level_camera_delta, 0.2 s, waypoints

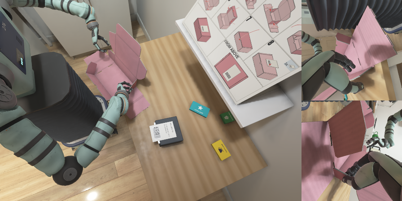R -109 711 374, 55 67 50, -67 0 74, 0, tips 15 29 104, 18 38 104, 3 44 102. L -269 699 644, 66 74 -14, 27 -5 96, 37, tips 12 -15 104, 18 -64 105, 4 -65 105. Base. Camera 1506, 1 92 39, 100 -1 0

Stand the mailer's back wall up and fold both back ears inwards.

R501501500500500500500t506523490i497482490m500500500 L518521485493508509488t500494500i500507500m500507500 B500501500
